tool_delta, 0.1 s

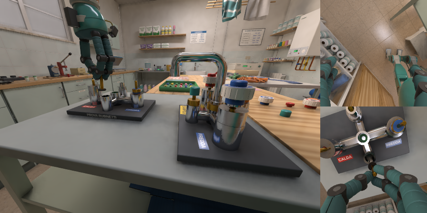R -167 22 319, 2 100 -2, 90 -3 -43, 0, tips 0 -8 145, 12 8 147, -12 3 144. L -421 -106 -172, 0 100 0, 79 0 62, 126, tips 0 75 145, 12 -74 147, -12 -74 147. Base. Head -38 20. Camera 1011, 0 34 94, 100 0 0

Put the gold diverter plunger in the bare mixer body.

R495492502501500500500t500506497i500491496m500499499 L500500500 E501500
